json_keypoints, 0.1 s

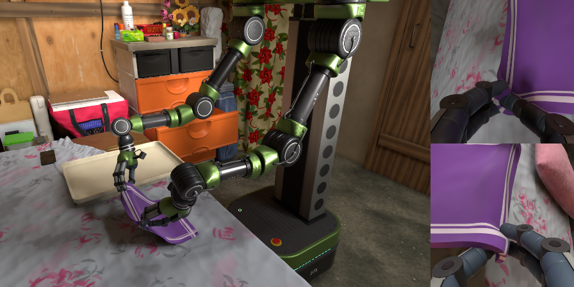R 708 -107 601, 42 72 -55, 62 22 76, 0, tips 0 -5 146, 12 6 147, -12 8 148. L 708 124 601, 62 -53 -58, -69 -1 -72, 0, tips 0 5 144, 12 -2 147, -12 -3 147. Base. Camera 911 847 1192, -48 -77 -41, -85 53 0
{"right": {"points": [657.1, -193.6, 667.5, 701.9, -109.7, 593.7, 714.2, -105.3, 608.9], "thumb": [0.0, -4.8, 145.9], "index": [11.5, 5.9, 147.1], "middle": [-11.5, 8.0, 147.6]}, "left": {"points": [633.9, 187.8, 670.9, 700.8, 124.2, 593.6, 714.6, 124.3, 608.0], "thumb": [0.0, 5.4, 143.8], "index": [11.5, -2.2, 147.3], "middle": [-11.5, -2.9, 146.7]}, "base": [0.0, 0.0, 0.000]}

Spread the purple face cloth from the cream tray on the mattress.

{"right": {"points": [655.9, -191.8, 665.8, 698.5, -110.2, 588.2, 708.7, -103.1, 603.9], "thumb": [0.0, 24.4, 126.5], "index": [11.5, -18.1, 134.3], "middle": [-11.5, -17.5, 134.3]}, "left": {"points": [628.6, 187.8, 665.0, 695.5, 124.1, 587.7, 709.4, 124.3, 602.1], "thumb": [0.0, -20.0, 127.9], "index": [11.5, 20.2, 133.9], "middle": [-11.5, 19.6, 133.8]}, "base": [-0.1, 0.0, 0.000]}
